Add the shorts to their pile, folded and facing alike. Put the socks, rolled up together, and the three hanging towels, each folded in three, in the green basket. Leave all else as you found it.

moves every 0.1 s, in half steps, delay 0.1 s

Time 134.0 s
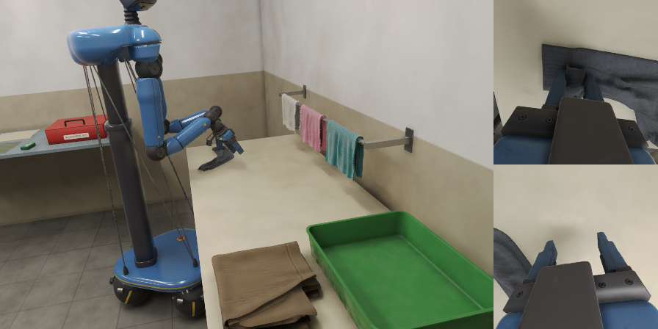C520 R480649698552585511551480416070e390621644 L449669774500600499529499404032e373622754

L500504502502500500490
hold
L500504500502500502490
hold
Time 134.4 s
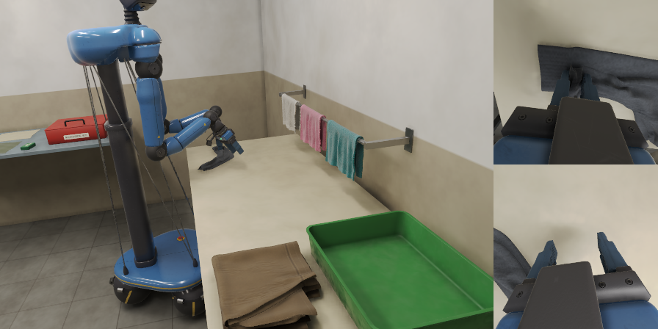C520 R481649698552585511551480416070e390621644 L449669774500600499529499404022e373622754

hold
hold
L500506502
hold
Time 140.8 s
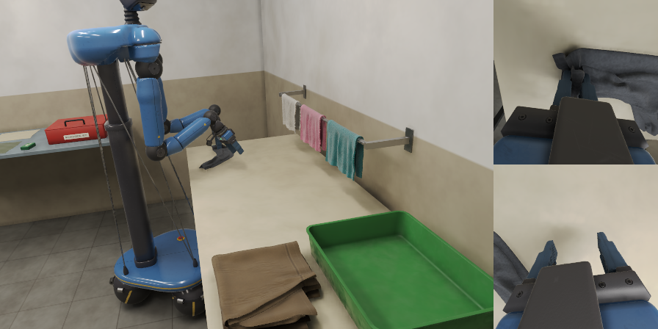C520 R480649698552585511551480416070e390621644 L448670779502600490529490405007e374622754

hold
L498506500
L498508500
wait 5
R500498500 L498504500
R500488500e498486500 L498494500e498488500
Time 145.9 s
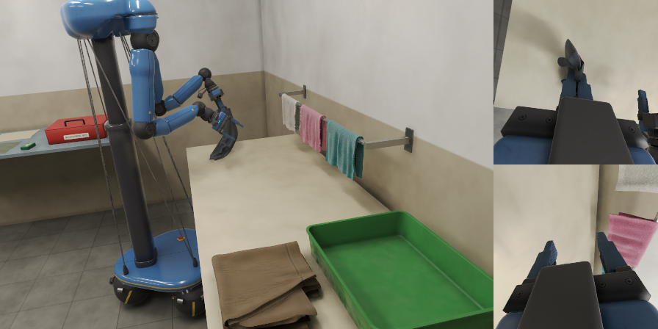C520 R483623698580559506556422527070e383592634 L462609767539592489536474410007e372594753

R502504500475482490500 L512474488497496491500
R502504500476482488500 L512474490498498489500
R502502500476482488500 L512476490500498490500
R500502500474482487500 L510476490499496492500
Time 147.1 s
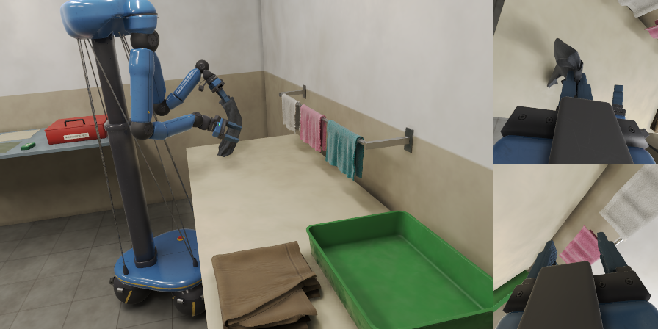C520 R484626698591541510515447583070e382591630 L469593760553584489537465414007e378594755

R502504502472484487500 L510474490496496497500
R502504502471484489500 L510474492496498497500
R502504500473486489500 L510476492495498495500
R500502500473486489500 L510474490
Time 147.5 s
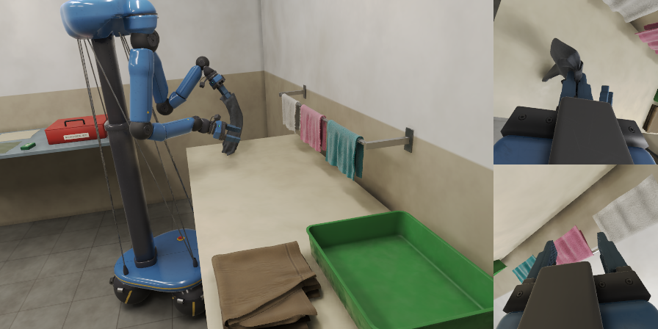C520 R485627699593536512501466594070e381591630 L471588757555583488538462415007e382594755

R500504502471486489500 L510474490496498497500
R500504502473486489500 L508476491496496497500
R502502502485492493500 L505486495
hold
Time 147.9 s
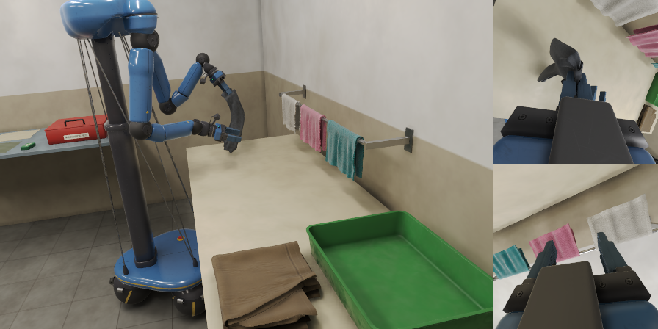C520 R485628699594531515489485598070e381591630 L473582755557581487539460417007e386593755

hold
hold
hold
R500502500489494494500 L505488495498500498500
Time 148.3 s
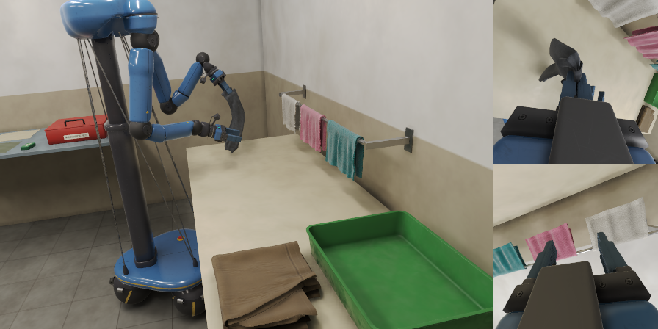C520 R485628699594531515489486598070e381591630 L473582755557581487539460417007e386593755

R500504500475488490500 L508478491496498497500
R500504500471486489500 L510476490496496497500
R500504500471486489500 L510478488497498495500
R500506502471486489500 L510478488495498495500
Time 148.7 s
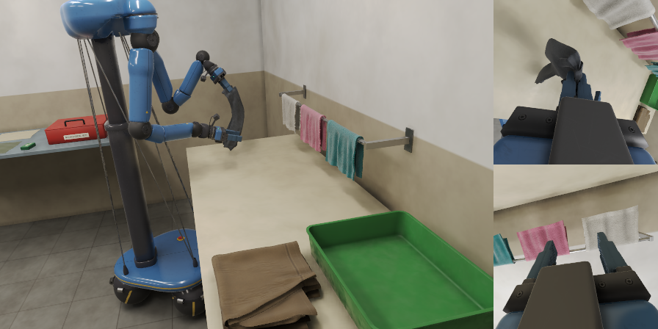C520 R485629699595527518480504598070e380591629 L475578754558580486539457419007e390592756

R500506502471488489500 L510478490
R500504502472488487500 L510480492496498497500
R502504502474488487500 L510482490496496497500
R502506502471488489500 L510482488495496495500
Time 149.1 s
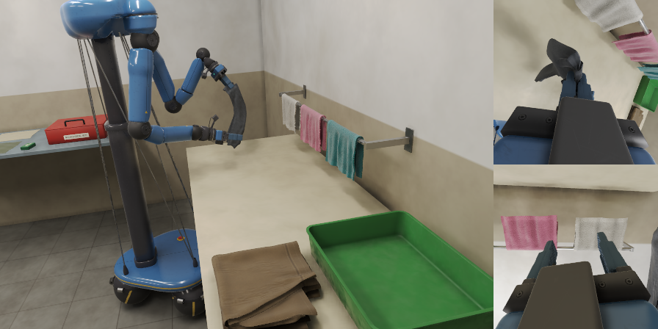C520 R485630700595523522472527592070e380591630 L477574751561578485539454420007e394592755

R500504502471488489500 L510484488
R500504502471488489500 L510484488496498497500
R500506502471488489500 L510486488496498497500
R500504502473488489500 L510488488497498495500
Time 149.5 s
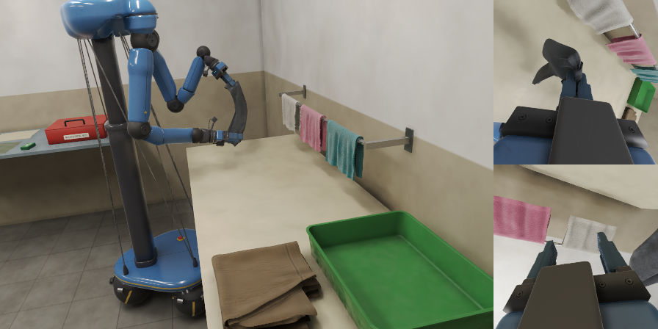C520 R485631700594520526467549581070e379591630 L480570748563576484540451422007e397591755

R500504502473488489500 L510490488497496495500
R500506500471488489500 L510490488494496497500
R500506502471488489500 L511492486494498497500
R500504502471490489500 L513496486
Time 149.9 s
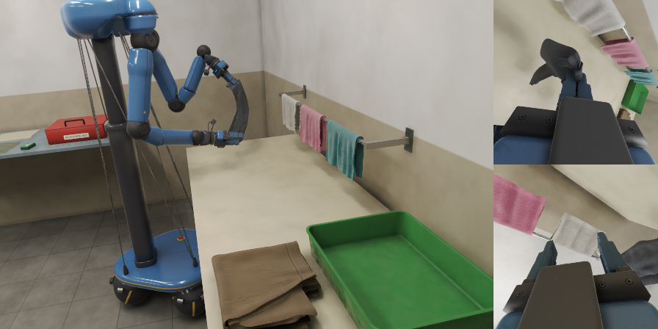C520 R485633700593518530466567565070e378591631 L482568746565574483540448425007e398590754

R500504502471490489500 L513496486498498498500
R500504502471488489500 L511496484498498498500
R500504502473488489500 L509498483498498498500
R500504500473490489500 L509498483
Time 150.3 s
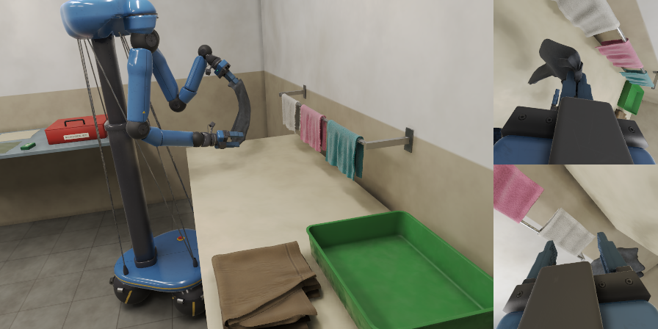C520 R485634701592518534467583546070e377590631 L485568742566573483540446426007e399590753

R500504500471490489500 L511498482498498500500
R500504502471488489500 L511498482
R500504502471488489500 L511498482
R500504502472490487500 L512496480498498500500
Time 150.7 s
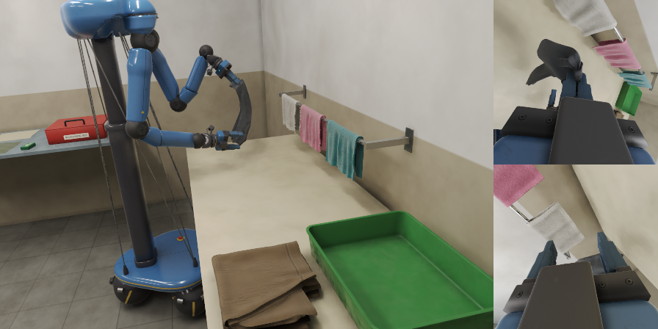C520 R485635701591518538472593524070e376590632 L487568738567573484541446427007e401589751

R500504502472490487500 L512498480
R500504502471490489500 L510498479498498498500
R498504502473490489500 L510498479
R498504502473488489500 L512498478
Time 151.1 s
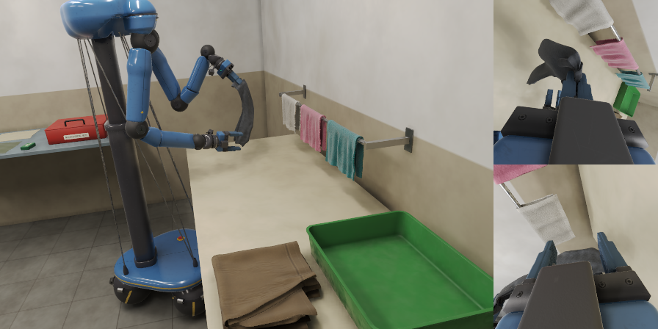C520 R485636702589518541479598501070e376590633 L489567734567572484542445428007e403589749

R500504500471488489500 L512498478498498500500
R500502500472490487500 L512498478
R500502500472492487500 L510498477
R500504500472492485500 L510498475498498500500
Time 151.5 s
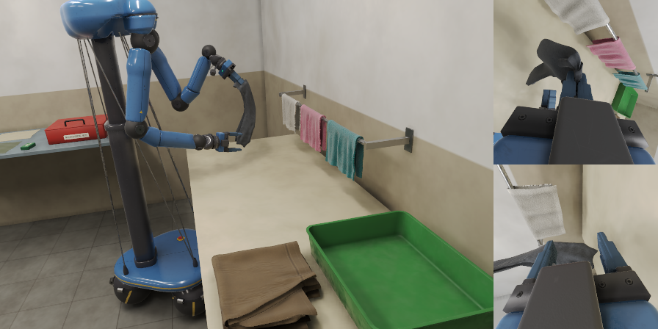C520 R485636702587519545489597479070e375590633 L492567729568572484542445428007e405588747

R500502502472492485500 L512498476
R500502502472492485500 L512498476
R500500502472492485500 L510498475498498498500
R500500500472492483500 L511498473
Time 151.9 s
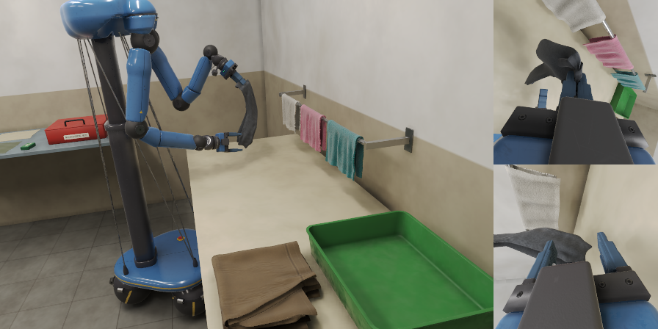C520 R485637702587519546502591458070e375591634 L495567723568572485543444429007e407587745

R500500500472492483500 L513498474
R500500500472492485500 L513498474498498500500
R500500500472492485500 L513498474
R500500500472494483500 L513500474498498500500
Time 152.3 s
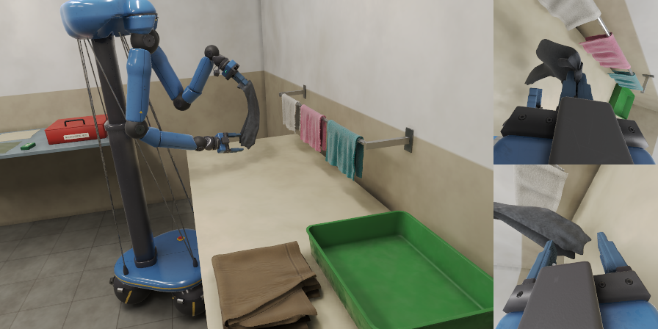C520 R485637702586519547516579440070e375591634 L497567718569571485543443430007e409586742

R498500500474494483500 L510500475
R498500502483496491500 L507500485
R500500500494498497500 L501498494
hold
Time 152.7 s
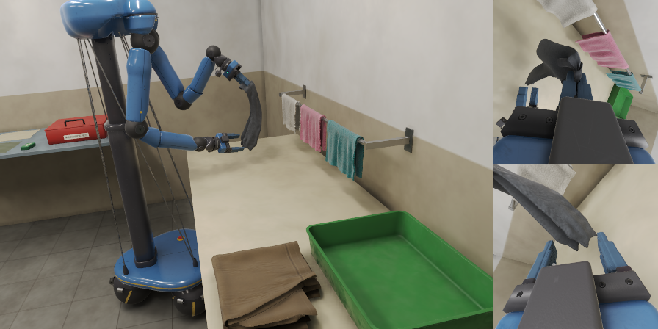C520 R485637702586518547525567430070e375591634 L500567713569571485544443431007e410585740

R500500500
hold
hold
hold
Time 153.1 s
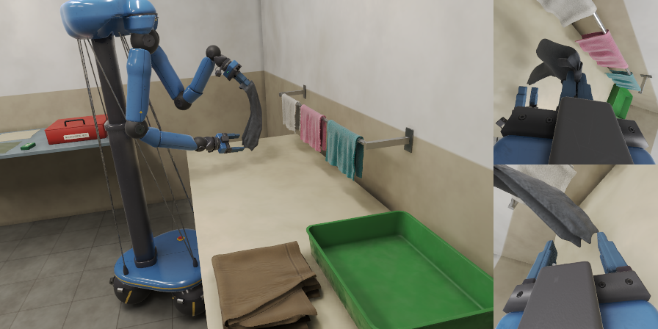C520 R485637702586518548525567430070e375591634 L499567713569571485544443431007e410585740

hold
hold
hold
hold
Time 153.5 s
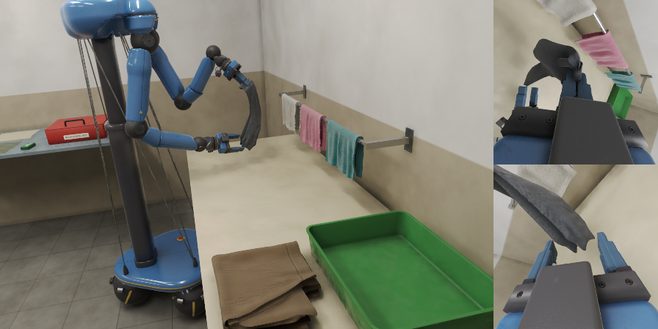C520 R485637702586518548525567430070e375591634 L499567713569571485544443431007e410585740

hold
hold
hold
hold
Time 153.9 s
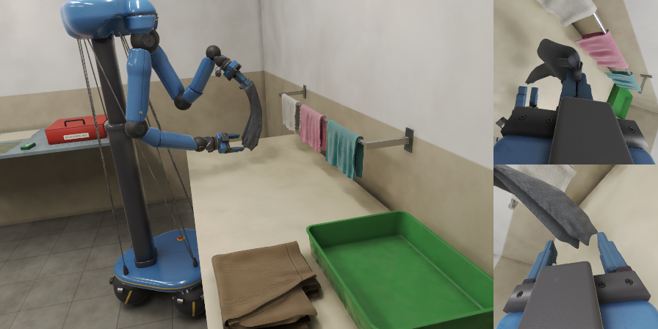C520 R485637702586518548525567430070e375591634 L499567713569571485544443431007e410585740

hold
hold
hold
R500500500500500500514
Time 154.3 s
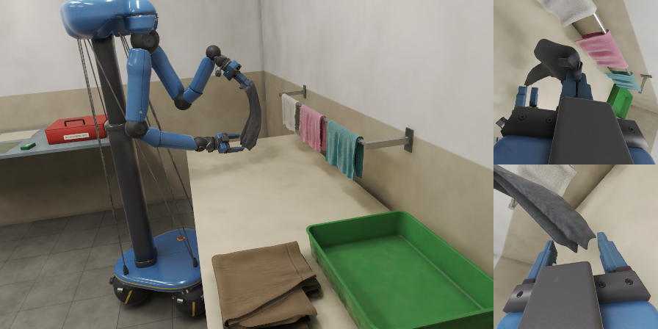C520 R485637702586518548525567430070e375591634 L499567713569571485544443431007e410585740

R502500502
R505502505
R511506508500500502500
R516508511
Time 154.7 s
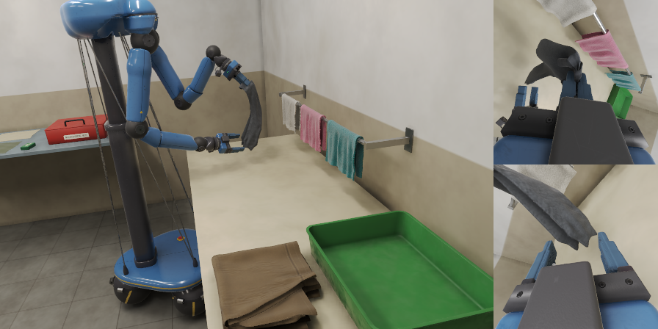C520 R486638703586518548525567430084e377591635 L499567713569571485544443431007e410585740

R520508514
R520510514500500502500
R520510514
R520510514
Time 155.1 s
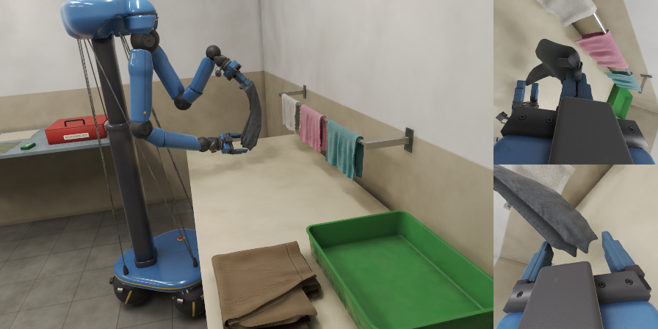C520 R490640706586519548524567430084e381592638 L499567713569571485544443431007e410585740

R520508514498500502500
R516508511
R511506508
R507504505
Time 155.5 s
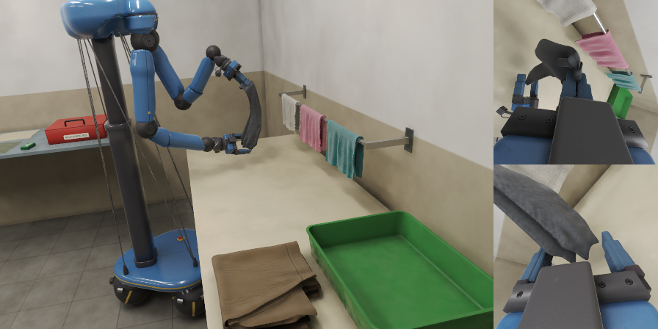C520 R494642708586520547524566429084e385593641 L499567713569571485544443431007e410585740

hold
hold
hold
R500500500
hold
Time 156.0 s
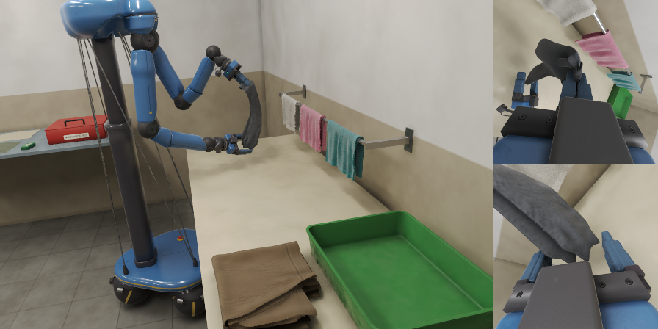C520 R495642709586520547524566429084e386593641 L499567713569571485544443431007e410585740

hold
R500500500500500502471 L500502500
R500500500500500502460 L500504500
R498500500500500500460 L500504500
R498500500500500500460 L500502500
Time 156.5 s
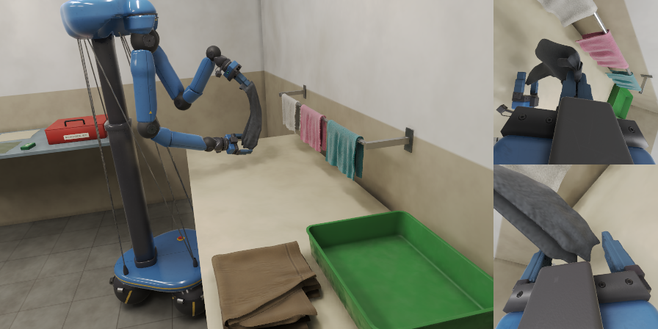C520 R495642709586521547523566429084e386593641 L499567713569571485544443431007e409585740

L500504500
R500498500500500500460 L500504500
R500498500500500500460 L498504500
R500500500500500500460 L498504500
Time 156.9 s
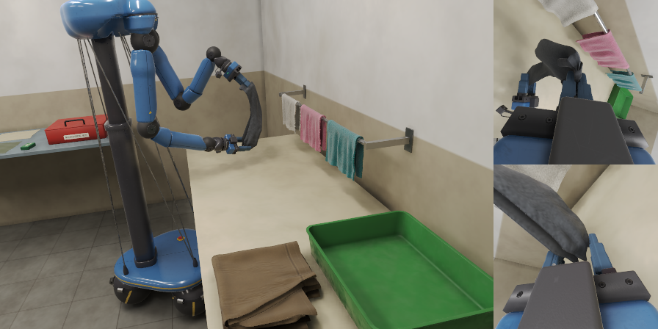C520 R495642709585521547523566429042e386593641 L499568713569571485544443431007e409586741

R500500500500500500460 L500504500
L500504500
hold
hold
